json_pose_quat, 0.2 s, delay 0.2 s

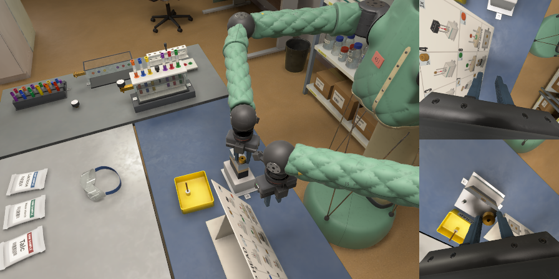R 766 116 979, 0 0 -100, -80 60 0, 33. L 749 348 1038, 0 0 -100, -100 -7 0, 29. Camera 1017 800 1863, -13 -67 -73, -96 26 -6
{"right": {"position": [0.766, 0.116, 0.979], "rotation": [0.002, 0.449, -0.893, 0.001], "gripper": 0.033}, "left": {"position": [0.749, 0.348, 1.038], "rotation": [0.001, -0.733, 0.681, -0.002], "gripper": 0.029}}

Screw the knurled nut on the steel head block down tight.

{"right": {"position": [0.766, 0.115, 0.979], "gripper": 0.021}, "left": {"rotation": [0.000, -0.732, 0.681, -0.002]}}
